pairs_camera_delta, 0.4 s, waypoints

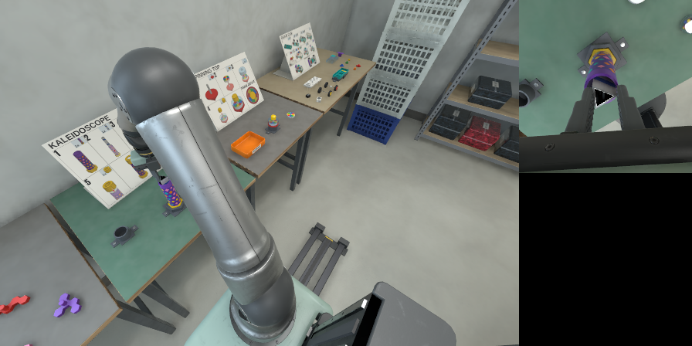R -330 12 737, 1 66 75, 93 -28 24, 25. Base. Camera 1537, 0 -66 -75

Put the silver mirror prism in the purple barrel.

position x=+0 y=+6 z=+7 grip=-4
